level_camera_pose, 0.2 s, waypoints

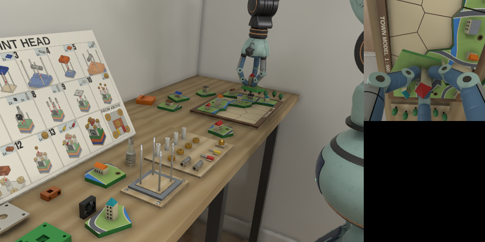R 256 277 1128, -1 100 0, -57 -1 82, 14, tips 0 -14 146, 13 8 146, -13 8 146. Base. Camera 380, 2 36 93, 100 -7 0
R564569532499600500443499582014t500500500i500500500m500500500 B500500500

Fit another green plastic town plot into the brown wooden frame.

R567573526499600500420499560001t500507497i490496495m511495494
